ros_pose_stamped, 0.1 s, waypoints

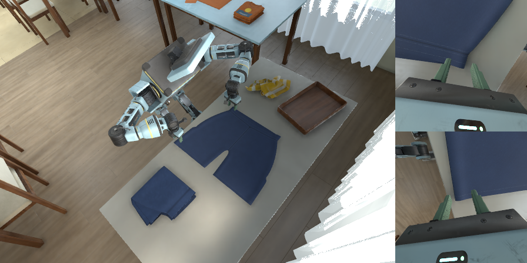R 369 -277 49, 0 0 -100, 100 7 0, 47. L 476 151 47, -1 0 -100, -100 6 1, 47. Base. Camera 1132 -661 1404, -43 32 -84, 72 69 -11
right_pose: {position: {x: 0.3688, y: -0.2769, z: 0.0494}, orientation: {x: 0.681, y: 0.732, z: 0.002, w: 0.000}}
right_gripper: {position: 0.0471}
left_pose: {position: {x: 0.4760, y: 0.1508, z: 0.0470}, orientation: {x: 0.687, y: -0.727, z: -0.001, w: 0.003}}
left_gripper: {position: 0.0470}
base: {forward: 0.0000, left: 0.0000, turn_left: 0.000}

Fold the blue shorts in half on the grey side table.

right_pose: {position: {x: 0.3645, y: -0.2813, z: 0.0440}, orientation: {x: 0.700, y: 0.714, z: 0.002, w: 0.000}}
left_pose: {position: {x: 0.4772, y: 0.1470, z: 0.0436}, orientation: {x: 0.707, y: -0.707, z: -0.001, w: 0.003}}
base: {forward: 0.0004, left: -0.0002, turn_left: 0.000}
